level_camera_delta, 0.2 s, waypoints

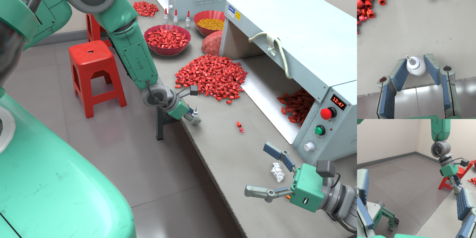R 186 481 341, -87 7 49, 49 8 87, 116. L 86 662 665, 64 73 25, 36 0 -93, 25. Camera 699, 3 71 70, 100 -5 0

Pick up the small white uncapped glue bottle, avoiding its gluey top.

R499501500500500500500 L499500500500500500498
